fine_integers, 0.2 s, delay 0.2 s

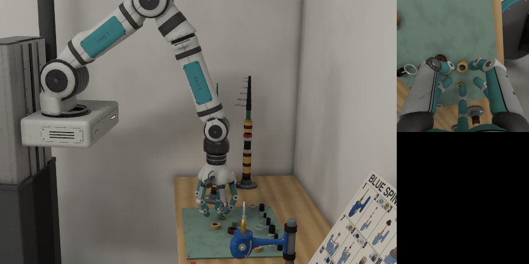R 515 -19 60, 0 0 -100, -47 88 0, 47, tips 0 -31 147, 30 -10 147, 18 25 147, -19 25 147, -30 -10 146. Camera 629 -1504 681, -11 96 -25, 99 11 1
51548,-1864,6011,7545,-30456,-5,4686,0,-3147,14667,2973,-997,14662,1836,2538,14665,-1891,2520,14687,-2980,-996,14638

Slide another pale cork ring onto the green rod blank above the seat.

51597,-1896,2044,7543,-30468,-6,3508,0,-2427,14667,2307,-740,14663,1427,1973,14666,-1376,1953,14688,-2372,-740,14638
